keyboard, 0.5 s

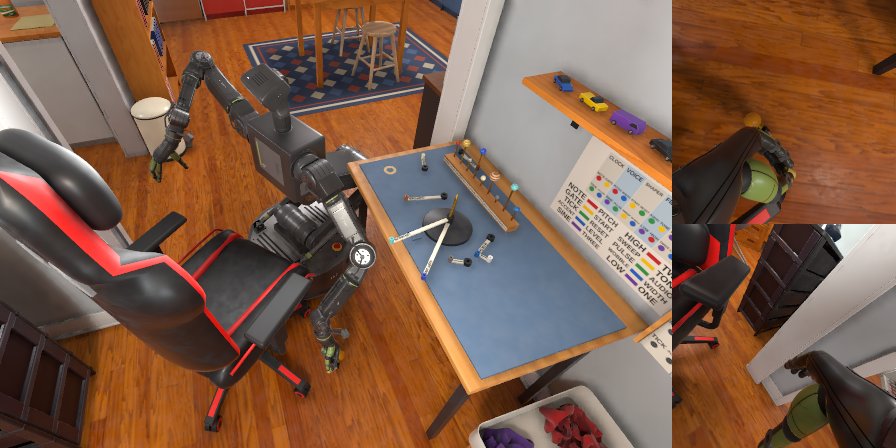R -661 937 1131, 0 100 0, -74 0 -67, 96, tips 15 -12 123, 21 106 124, 4 106 125, -13 107 122, -28 104 102. L -33 1415 537, -16 65 -75, -47 -71 -52, 2, tips 15 -41 123, 23 -58 125, 5 -58 124, -10 -43 56, -22 -42 51. Base. Camera 1604, 0 74 67, 100 1 0

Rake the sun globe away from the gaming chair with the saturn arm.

L> d2 f3 w13 i2 l1 x2
